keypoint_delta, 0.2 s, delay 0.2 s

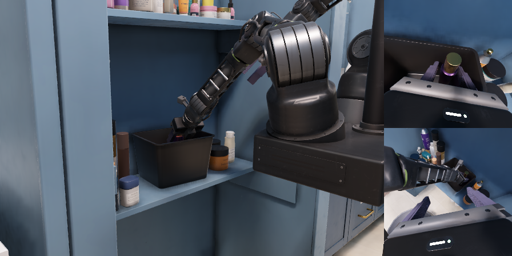R 186 81 1215, -65 76 10, -9 -21 97, 110. L -56 350 1390, -34 66 67, 89 0 46, 54. Camera 476, 0 21 98, 100 -1 0

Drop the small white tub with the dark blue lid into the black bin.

R500500500500500500500500500 L504483492
